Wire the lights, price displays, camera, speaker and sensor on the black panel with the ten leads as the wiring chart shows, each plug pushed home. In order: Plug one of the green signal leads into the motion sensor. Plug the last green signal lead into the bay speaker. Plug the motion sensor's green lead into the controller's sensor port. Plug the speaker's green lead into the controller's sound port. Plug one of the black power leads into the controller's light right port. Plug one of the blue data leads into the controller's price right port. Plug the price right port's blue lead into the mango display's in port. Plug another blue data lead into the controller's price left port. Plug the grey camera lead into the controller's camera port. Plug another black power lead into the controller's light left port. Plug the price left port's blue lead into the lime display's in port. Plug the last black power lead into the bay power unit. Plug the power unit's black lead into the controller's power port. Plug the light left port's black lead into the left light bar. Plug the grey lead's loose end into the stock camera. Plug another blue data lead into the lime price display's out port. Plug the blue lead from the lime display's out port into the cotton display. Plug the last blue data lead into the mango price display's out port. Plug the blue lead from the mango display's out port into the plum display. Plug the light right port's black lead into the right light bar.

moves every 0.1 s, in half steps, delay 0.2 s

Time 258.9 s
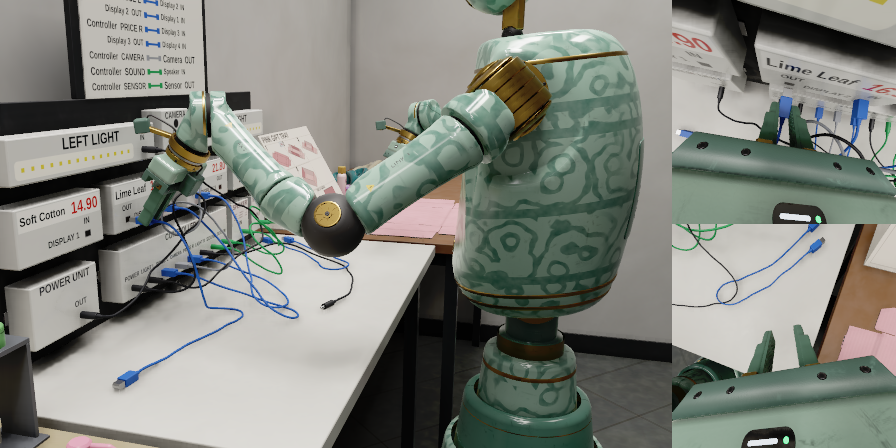C512 R527575660450586488476500597027e619559670 L417566527447583515528500596015e498556482

L490498503
L490498503
L488498503
L486498503502500502500
L486498503
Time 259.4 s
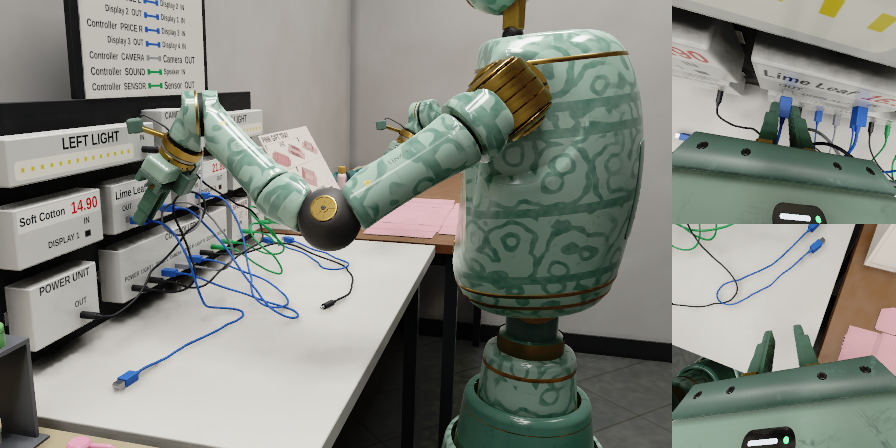C512 R527575660450586488476500597027e619559670 L415566528447584515528500596015e496554484

L482498504
L478498504
L482498504
L498500500
hold
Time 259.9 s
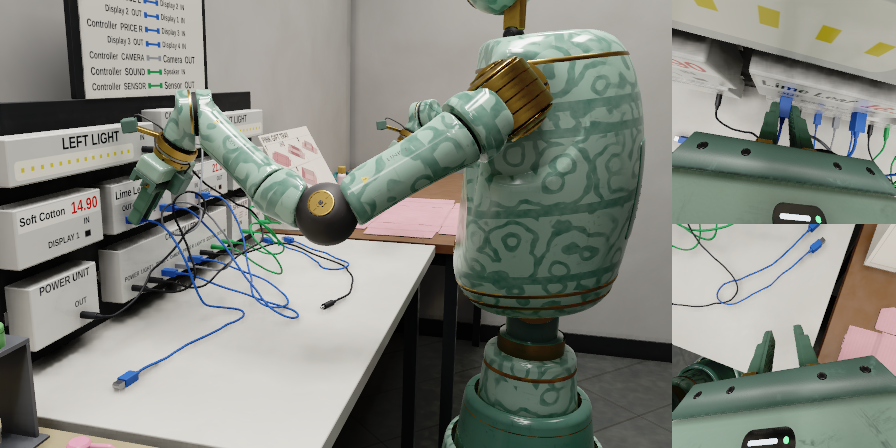C512 R527575659450586488476500597027e619559670 L413566528448584515528500596015e495553485

L498500500500500502500
hold
hold
hold
L498500500500500500500
